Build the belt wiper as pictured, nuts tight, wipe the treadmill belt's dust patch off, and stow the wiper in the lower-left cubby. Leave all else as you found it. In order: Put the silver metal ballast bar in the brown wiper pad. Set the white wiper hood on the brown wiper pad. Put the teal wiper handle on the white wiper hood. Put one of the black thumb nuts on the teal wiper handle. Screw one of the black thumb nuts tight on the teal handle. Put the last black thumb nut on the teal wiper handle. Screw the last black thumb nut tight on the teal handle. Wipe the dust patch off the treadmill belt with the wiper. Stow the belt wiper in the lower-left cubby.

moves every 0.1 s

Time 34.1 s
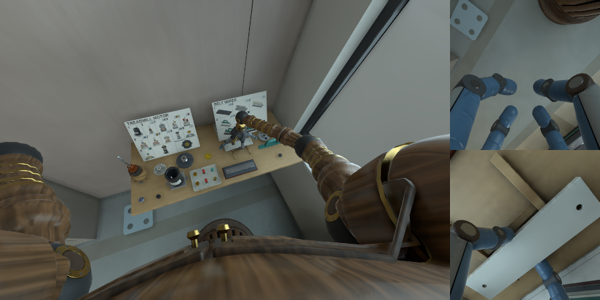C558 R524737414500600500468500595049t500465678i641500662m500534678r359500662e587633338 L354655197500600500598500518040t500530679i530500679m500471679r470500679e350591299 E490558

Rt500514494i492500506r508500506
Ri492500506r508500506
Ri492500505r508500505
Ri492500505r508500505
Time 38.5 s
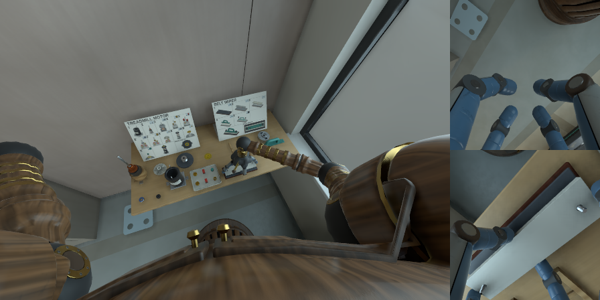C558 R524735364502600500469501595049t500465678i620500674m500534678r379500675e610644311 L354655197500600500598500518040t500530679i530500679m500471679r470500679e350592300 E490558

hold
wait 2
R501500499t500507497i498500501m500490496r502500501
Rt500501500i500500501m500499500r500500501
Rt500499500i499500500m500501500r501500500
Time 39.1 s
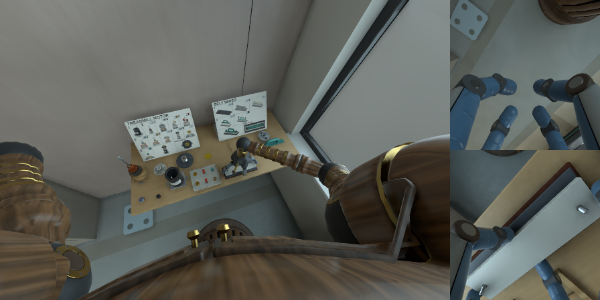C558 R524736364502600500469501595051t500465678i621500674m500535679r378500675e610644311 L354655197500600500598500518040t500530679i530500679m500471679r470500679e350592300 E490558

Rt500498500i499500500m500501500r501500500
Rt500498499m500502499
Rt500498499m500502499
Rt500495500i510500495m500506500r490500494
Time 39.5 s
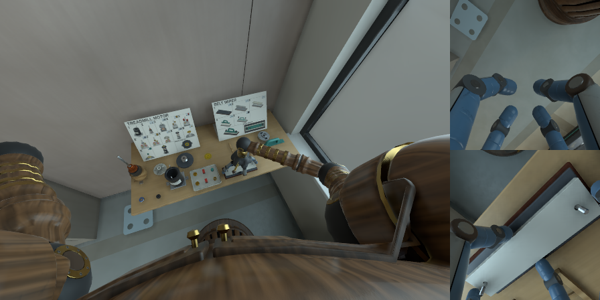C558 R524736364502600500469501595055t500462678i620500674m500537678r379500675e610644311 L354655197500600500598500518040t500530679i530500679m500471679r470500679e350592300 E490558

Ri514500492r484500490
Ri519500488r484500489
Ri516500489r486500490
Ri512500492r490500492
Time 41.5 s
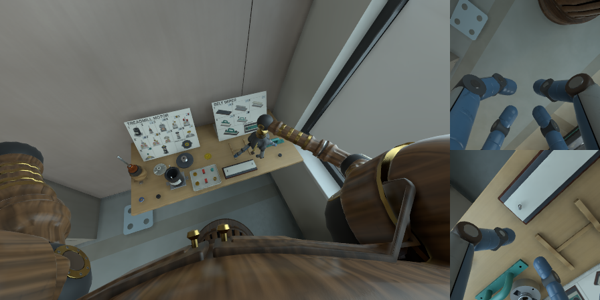C558 R551711383500600500469500595045t500467679i643500661m500532679r359500662e626629313 L354655197500600500598500518040t500530679i530500679m500471679r470500679e350592300 E490558

R542494528i504500496r497500497
R542494529e510484506
R541494528500499500500r497500497
R542493529r497500497
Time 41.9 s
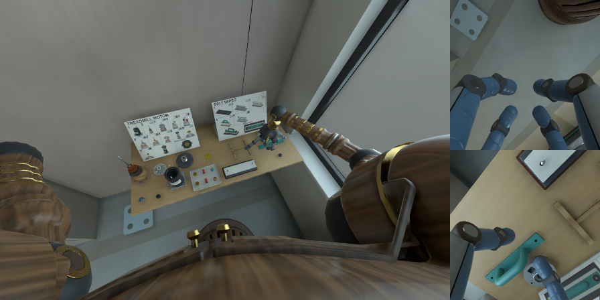C558 R569709396500600499468501595046t500467679i643500660m500532679r360500663e631622314 L354655197500600500598500518040t500530679i530500679m500471679r470500679e350591300 E490558

R539494526i504500496r497500497
R532495521r497500497
R521497513501500500500e501493505
R509498505r495500496e501495504
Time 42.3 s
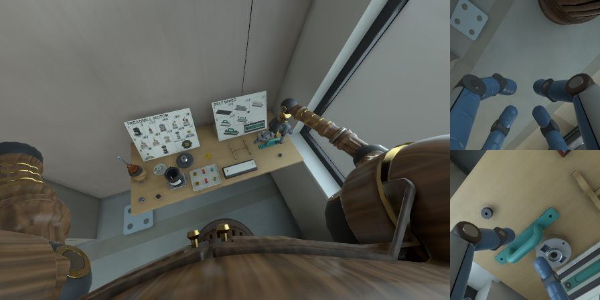C558 R582707406500600499468501595046t500467679i643500660m500532679r363500665e632618316 L354655197500600500598500518040t500530679i530500679m500471679r470500679e350591299 E490558

Rr494500495
R500499499
Rr495500496
R503504504r495500496
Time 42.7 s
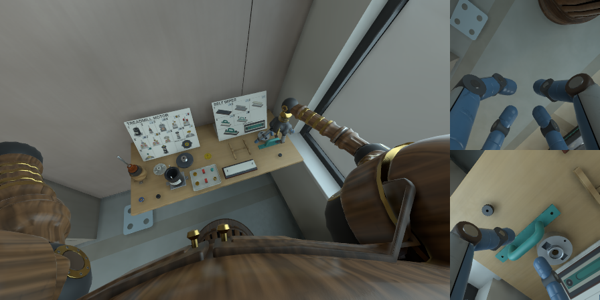C558 R583707407500600500468500595046t500467679i643500660m500532679r360500663e633617316 L354654197500600500598500518040t500530679i530500679m500471679r470500679e350591299 E490558

R507512513r495500496
R510519519r497500497
R511523522
R509523518
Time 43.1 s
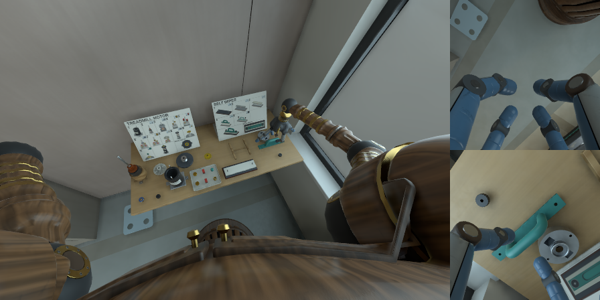C558 R587715414500600499468501595046t500467679i643500660m500532679r355500658e627619321 L354654197500600500598500518040t500530679i530500679m500471679r470500679e350591299 E490558

R506522510
R503521502e490505505
R500520499
R500514499
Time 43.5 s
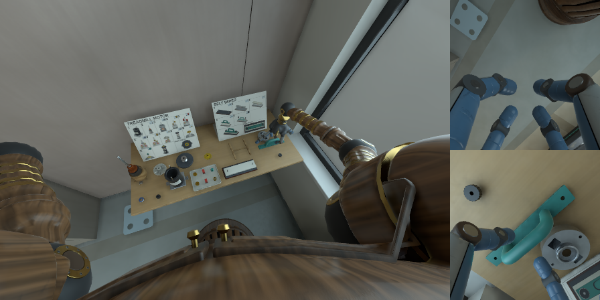C558 R588725417500600499468500595046t500467679i643500660m500532679r354500658e622622324 L354655197500600500598500518040t500530679i530500679m500471679r470500679e350592299 E490558

R500506499
hold
hold
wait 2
Rt500502500i503500497m500497500
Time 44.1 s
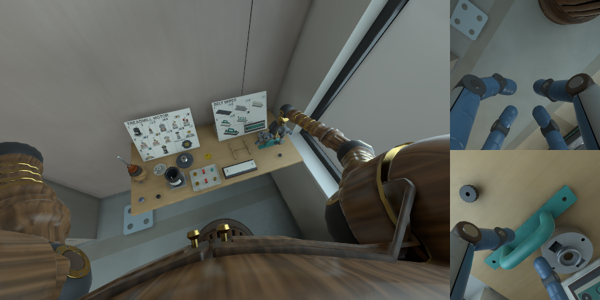C558 R588726417500600500468500595046t500467679i643500660m500532679r354500658e622623324 L354655197500600500598500518040t500530679i530500679m500471679r470500679e350592299 E490558

Rt500504500m500495500
Rt500504500m500495500
Rt500504500m500495500
Rt500504500m500495500
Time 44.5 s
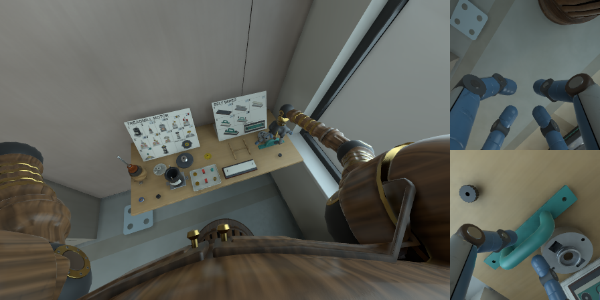C558 R588726417500600500468500595035t500472679i642500661m500527679r354500658e622623324 L354655197500600500598500518040t500530679i530500679m500471679r470500679e350591299 E490558

Rt500504500m500494500
Rt500504500m500494499
Rt500504500m500494499
Rt500504500m500495500
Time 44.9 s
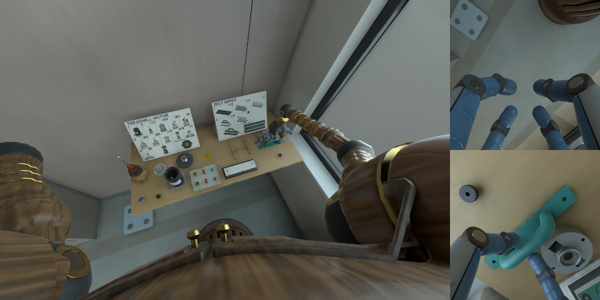C558 R588726417500600500468500595023t500477679i642500661m500520679r354500658e622623324 L354655197500600500598500518040t500530679i530500679m500471679r470500679e350591299 E490558

Rt500504500m500496500
Rt500504500m501500500
Rt500505500m500501500
Rt500502499m500496498
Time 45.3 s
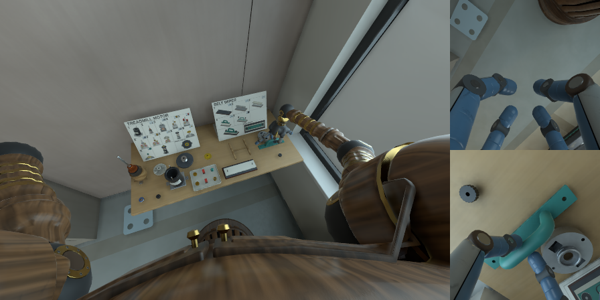C558 R588726417500600500468500595018t500482679i642500661m500520679r354500658e622623324 L354655197500600500598500518040t500530679i530500679m500471679r470500679e350592299 E490558

Rt500506496i501500499m500487494r504500504
Rt500510493i497500502m500480489r508500506
Rt500513492i494500505m500479488
Ri493500505m500481489r508500506
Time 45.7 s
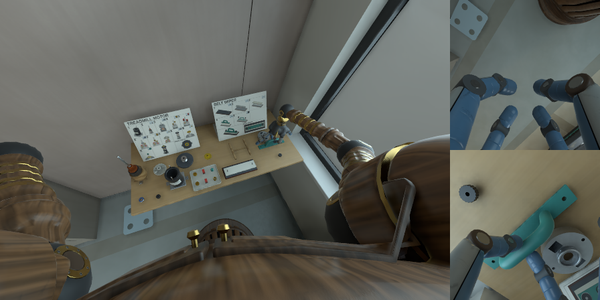C558 R588726417500600500468500595015t500482678i635500667m500516678r362500664e622623324 L354655197500600500598500518040t500530679i530500679m500471679r470500679e350592299 E490558

R501499499t500512493i495500504r508500506
Ri496500503r508500505
Ri494500504r508500505
R500499499i497500502r508500505
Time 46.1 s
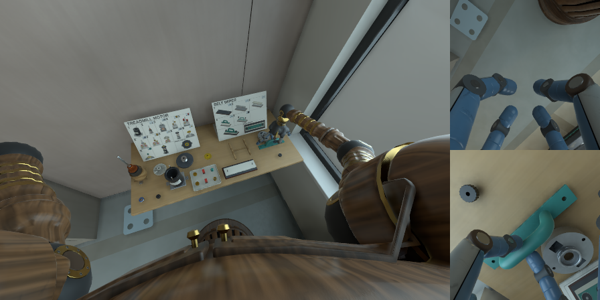C558 R588726417500600500468500595015t500482678i629500671m500516678r371500670e622623324 L354655197500600500598500518040t500530679i530500679m500471679r470500679e350591299 E490558

Rr508500505
Ri499500501r509500505
Rr508500504
R499499499i499500500r506500503
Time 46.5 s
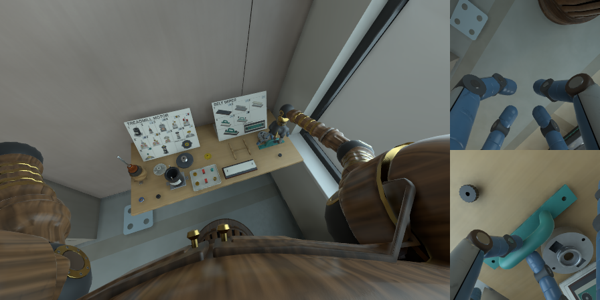C558 R588726417500600500468500595015t500482678i628500672m500516678r381500676e622623324 L354655197500600500598500518040t500530679i530500679m500471679r470500679e350591299 E490558

hold
hold
hold
R500485499
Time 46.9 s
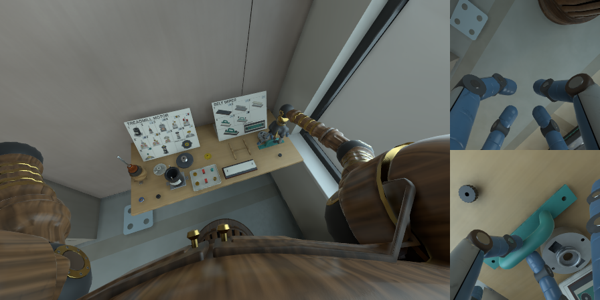C558 R588726417500600500468500595015t500482678i622500675m500516678r383500677e622623324 L354655197500600500598500518040t500530679i530500679m500471679r470500679e350592299 E490558

R500470498
R496463495e512486499
R488465490e511488499
R475476482e506496497
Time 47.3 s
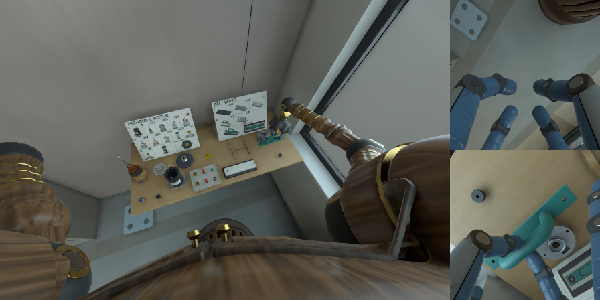C558 R584711414500600501468499595015t500482678i622500675m500516678r383500677e627618322 L354655197500600500598500518040t500530679i530500679m500471679r470500679e350591299 E490558

R465489475e501504496
R460497471e497509496
R459500471e494511496
R459501471e492511498
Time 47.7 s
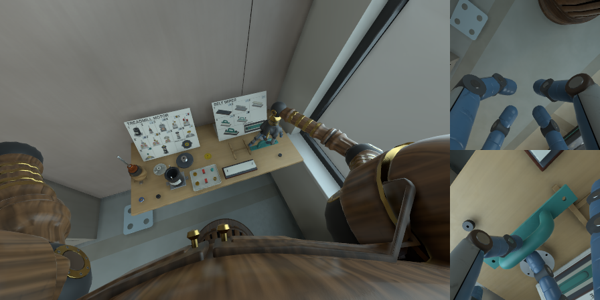C558 R567710402500600501468500595015t500482678i622500675m500516678r384500677e628621319 L354655197500600500598500518040t500530679i530500679m500471679r470500679e350592299 E490558

R459500471e491511499
R460500470e490512500
R460500470e489512501
R460500471e487512502
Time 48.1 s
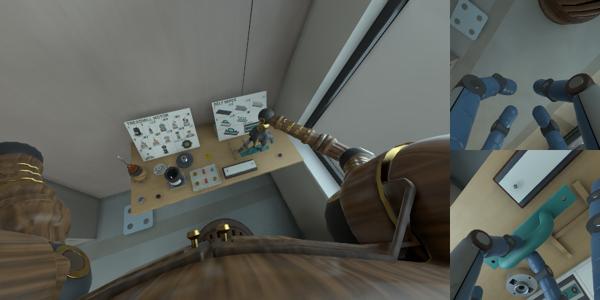C558 R549710390500600500468500595015t500482678i622500675m500516678r384500677e624626318 L354655197500600500598500518040t500530679i530500679m500471679r470500679e350591299 E490558

R459500471499501500500e485512503
R459500471e484512504
R459501470e483512504
R460500471500500501500e482512504
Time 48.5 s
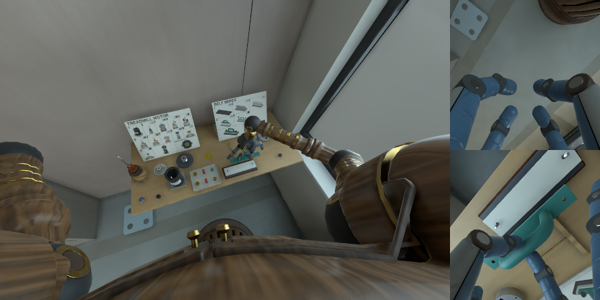C558 R530711377501600500469500595015t500482678i622500675m500516678r384500677e618632319 L354655197500600500598500518040t500530679i530500679m500471679r470500679e350592299 E490558

R461500472e481512505
R466500475
R474500480
R486500489
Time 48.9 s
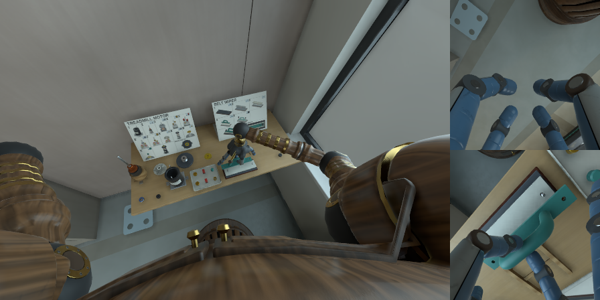C558 R517711367500600500469500595015t500482678i622500675m500516678r384500677e611637320 L354655197500600500598500518040t500530679i530500679m500471679r470500679e350591300 E490558

hold
hold
R502499499
hold
